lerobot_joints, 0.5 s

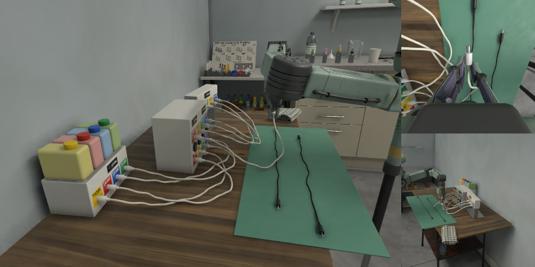R joints -6 100 81 116 -103 -87 -3, 468 -370 887, -4 -10 -99, -94 33 1, 14. Torso joints 617. Base. Camera 857 640 1229, -8 -92 -37, -99 10 -4
{"j1.pos": -5.6, "j2.pos": 99.5, "j3.pos": 81.1, "j4.pos": 116.5, "j5.pos": -102.7, "j6.pos": -87.4, "j7.pos": -2.8, "grip.pos": 12, "t1.pos": 617.3, "forward.pos": 0.0, "left.pos": 0.0, "turn_left.pos": 0.0}

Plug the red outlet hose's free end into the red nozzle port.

{"j1.pos": -5.2, "j2.pos": 101.6, "j3.pos": 83.0, "j4.pos": 102.9, "j5.pos": -101.9, "j6.pos": -87.9, "j7.pos": -11.5, "grip.pos": 0, "t1.pos": 618.2, "forward.pos": 0.0, "left.pos": -0.2, "turn_left.pos": 0.0}
